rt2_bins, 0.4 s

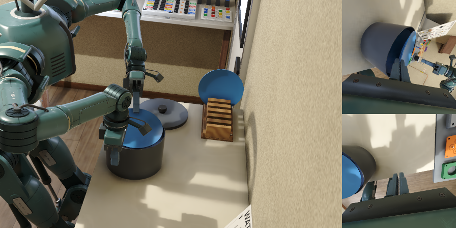R 344 -270 184, -1 0 -100, 0 -100 0, 5. L 362 31 156, 14 -81 -56, 9 -56 83, 1. Base. Camera 518 -1336 1081, -2 83 -56, 99 8 8

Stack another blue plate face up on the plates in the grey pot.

0 128 128 128 128 128 128 238 128 128 113 122 129 129 217 128 128 128
